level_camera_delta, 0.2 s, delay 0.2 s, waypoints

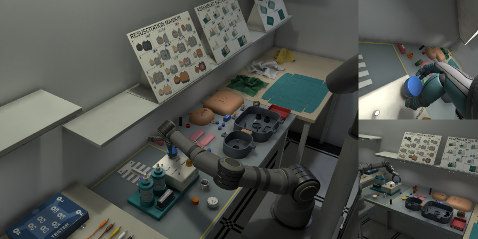R -36 897 1110, 0 100 0, 23 0 97, 58, tips 9 4 104, 21 74 105, 5 75 105. Base. Camera 1018, 0 55 84, 100 0 0

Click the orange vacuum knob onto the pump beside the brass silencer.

R500482498500499500489t504506500i499494500m500494500 B500500500
